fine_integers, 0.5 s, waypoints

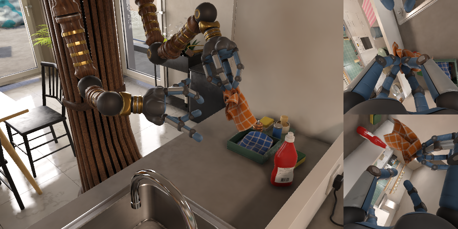R 767 -266 1246, 74 66 -11, 22 -9 97, 29, tips 0 -25 179, 146 0 157, 0 24 178, -143 0 160. L 810 -129 1280, 57 -34 -75, -82 -34 -47, 9, tips 0 14 177, 13 0 178, 0 -15 177, -13 0 177. Base. Camera 1223 -991 1686, -54 69 -48, 80 60 -3
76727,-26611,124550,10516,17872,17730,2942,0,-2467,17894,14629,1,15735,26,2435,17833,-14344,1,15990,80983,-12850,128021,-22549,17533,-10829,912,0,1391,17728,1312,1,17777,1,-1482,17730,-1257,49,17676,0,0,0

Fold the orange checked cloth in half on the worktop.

79404,-22557,126004,7333,18233,17311,2970,0,-2486,17902,14633,1,15751,26,2469,17848,-14636,1,15704,80985,-12860,128029,-22545,17541,-10833,0,0,-286,16706,-1376,2,15966,23,1115,16032,1140,43,15981,20,-3,-1
